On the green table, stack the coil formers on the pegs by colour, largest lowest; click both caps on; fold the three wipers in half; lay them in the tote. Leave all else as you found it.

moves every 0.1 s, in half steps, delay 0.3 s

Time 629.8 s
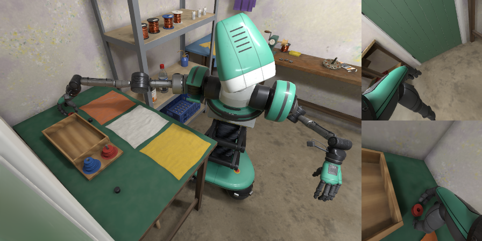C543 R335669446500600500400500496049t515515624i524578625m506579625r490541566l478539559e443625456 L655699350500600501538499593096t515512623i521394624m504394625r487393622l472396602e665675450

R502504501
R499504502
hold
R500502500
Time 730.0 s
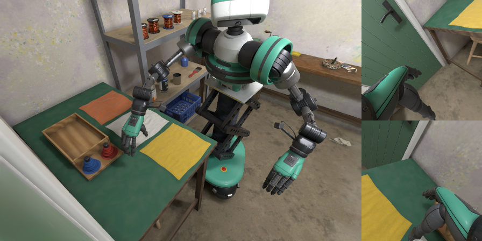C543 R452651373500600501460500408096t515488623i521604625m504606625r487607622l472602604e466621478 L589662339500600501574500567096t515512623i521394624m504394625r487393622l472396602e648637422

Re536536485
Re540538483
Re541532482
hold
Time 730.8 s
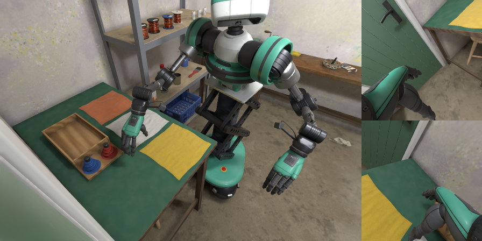C543 R452651373500600500460500408096t515488623i521604625m504606625r487607622l472602604e475630474 L589662339500600501574500567096t515512623i521394624m504394625r487393622l472396602e648637422

R505500507t500506502i500498501m500498500r500498500l500497501 L485496506t500498501i500502501m500502500r500502500l500501501
R510502513t500512502i500492501m500493500r500492500l500493504 L467494512t500493501i500507501m500508500r500508500l500505503
R515504520t500515501i500489501m500488500r500488500l500490505 L445490519t500489501i500511501m500512500r500512500l500508504
R518506525i500489500m500488500r500488500l500490503 L431488524500502500500t500487500i500513500m500512500r500512500l501508504
R520508529t500508499i500491499m500488500r500488500l500496502 L423486527t500488500i500511500m500512500r500512500l501508504
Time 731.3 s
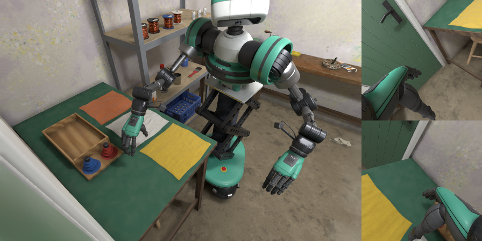C543 R453651373500600500460500408096t515489623i521604625m504606625r487606622l473600604e475630475 L588662339500600501574500568096t515512623i521395624m504394625r487394622l472396602e648637422

R520508529t500500499i500502500m500499500r500494500 L422486529t500496500i500501500m500501500r500506500l500506503
R520508529t500512500i500496500m500496500r500494500l499501499e496514530 L422486529500502500500t500483500i500509500m500506500r500506500l500507502
R521508528t500503500i500497500r500498500l500501499 L423486527t500496500i500504500l500505501
R520508529t500502500i500498500m500495500r500497500l500500499 L423486527499502502500i500504500l500502500
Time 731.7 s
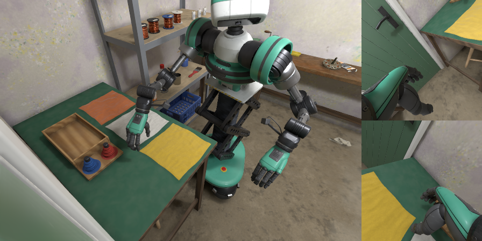C543 R456652378500600500460500408070t515505625i521589626m504591625r488591622l473586610e476633479 L576660343500600501574499567072t515496624i521411625m504409625r488409622l473406607e646638418

R520506529t500499500i500501500m500499500l499502499 L423488527499502502500m500502500
R520506529t501513499i500494500m500497500 L423488527
R521506528t500499500i500500499m500498500l499505499 L423488527
R520508529t500499500i500501500l499503498 L425494528500502500500
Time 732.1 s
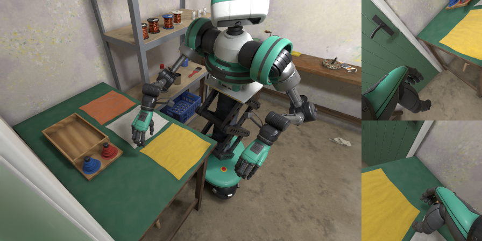C543 R460654384500600500460500408062t515510624i521587626m504587626r488586622l474585610e476636485 L560657349500600500575499566059t515489624i521416626m504415625r488415622l473416611e642640409

R520508529t500493500i501500500l499503499 L425502531
R520508529i500498500l499502499 L426508533
R520506527500498500500l500502499 L427514535499502502500
R520510527t500499500l499503499 L427518535499504502500
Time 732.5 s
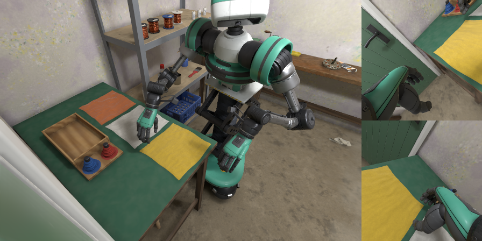C543 R464655390500600500460500409058t515513624i521586625m504585626r488585622l473586610e477639491 L544655355500600500576500565060t515491624i521416626m504415625r488415622l473417611e634642398

R518516525 L428518537
R518520525l499504499 L428516534502502501500
R518520522 L429516535502502501500
R515516520 L442514530
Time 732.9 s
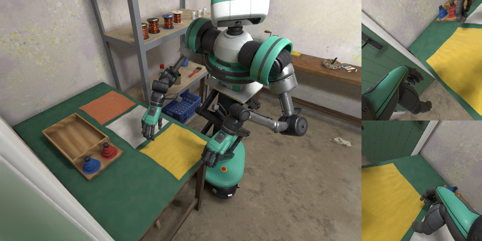C543 R468657395500600500460500408060t515510624i521584625m504585626r488585622l473583611e478641497 L529658362500600500577500564060t515491624i521416626m504415625r488415622l473417611e623645393

R511512515 L458510522
L478504511
L492500504500502500500
L500500500
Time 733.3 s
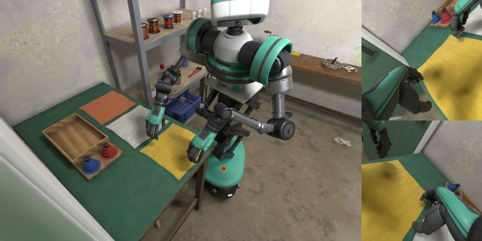C543 R472661400500600500460500408060t515510624i521584625m504585626r488585622l473585610e479643502 L515661369500600500578500563060t515491624i521416626m504415625r488415622l473417611e611649393

hold
hold
hold
R502506501 L500506500
